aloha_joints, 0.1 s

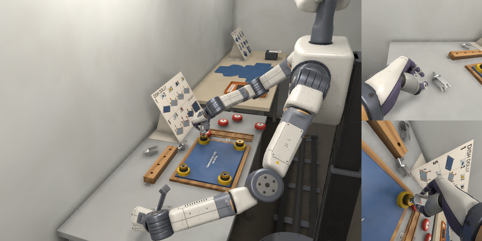R joints 45 21 -72 95 5 -102 54, 539 -128 98, -5 -50 -87, 100 -6 -3, 15, tips 12 25 124, 15 66 125, 6 45 63, -10 43 56, -22 42 51. L joints 16 44 5 49 98 -68 -31, 527 487 62, 3 -70 -71, -100 -4 0, 7, tips 15 -31 124, 16 -62 125, 7 -43 74, -10 -40 66, -21 -39 59. Torso joints 799. Base. Camera 88 1218 847, 35 -83 -44, -93 -37 -4
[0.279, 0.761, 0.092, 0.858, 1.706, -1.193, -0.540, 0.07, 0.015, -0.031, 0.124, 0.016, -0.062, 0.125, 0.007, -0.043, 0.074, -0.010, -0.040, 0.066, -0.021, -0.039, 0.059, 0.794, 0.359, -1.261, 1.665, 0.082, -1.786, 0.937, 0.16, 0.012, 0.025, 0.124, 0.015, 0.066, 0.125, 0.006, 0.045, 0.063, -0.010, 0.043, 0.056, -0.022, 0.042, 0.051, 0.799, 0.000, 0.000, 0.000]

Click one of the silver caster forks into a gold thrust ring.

[0.278, 0.761, 0.092, 0.859, 1.706, -1.193, -0.540, 0.07, 0.015, -0.031, 0.124, 0.016, -0.062, 0.125, 0.006, -0.044, 0.073, -0.010, -0.040, 0.066, -0.021, -0.040, 0.059, 0.793, 0.361, -1.260, 1.663, 0.080, -1.782, 0.938, 0.00, 0.014, 0.043, 0.119, 0.018, 0.048, 0.120, 0.006, 0.045, 0.063, -0.011, 0.042, 0.056, -0.021, 0.041, 0.051, 0.799, 0.000, 0.000, 0.000]
